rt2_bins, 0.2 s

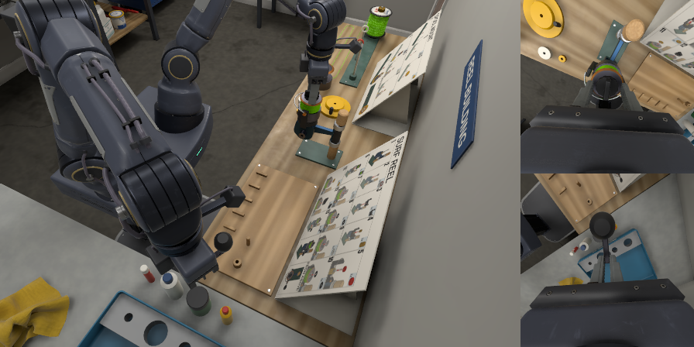R 448 -351 285, 0 0 -100, 89 -45 0, 9. L 463 246 220, 0 0 -100, 35 -94 0, 51. Base. Camera 624 -494 802, -24 57 -79, 91 41 2

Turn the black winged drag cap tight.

0 128 128 128 128 128 128 255 128 128 127 128 128 213 138 128 128 128
